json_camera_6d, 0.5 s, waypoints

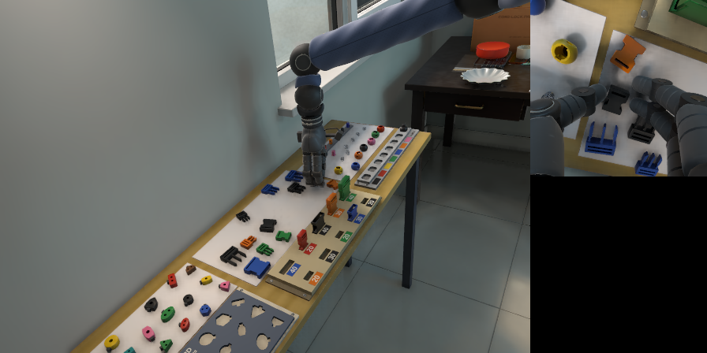R 167 0 1211, 17 84 51, -36 53 -77, 29, tips 0 -27 176, 15 25 178, -15 25 178. Base. Camera 691, -16 -84 -53
{"arm": {"position": [0.167, 0.000, 1.211], "rotation": [0.918, 0.048, -0.394, -0.357, 0.534, -0.767], "gripper": 0.029, "thumb": [0.000, -0.027, 0.176], "index": [0.015, 0.025, 0.178], "middle": [-0.015, 0.025, 0.178]}, "base": [0.000, 0.000, 0.000]}

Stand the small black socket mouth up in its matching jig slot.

{"arm": {"position": [0.167, 0.006, 1.215], "rotation": [0.919, 0.051, -0.391, -0.356, 0.537, -0.765], "gripper": 0.029, "thumb": [0.000, -0.026, 0.177], "index": [0.015, 0.025, 0.178], "middle": [-0.015, 0.026, 0.179]}, "base": [0.000, 0.000, 0.000]}
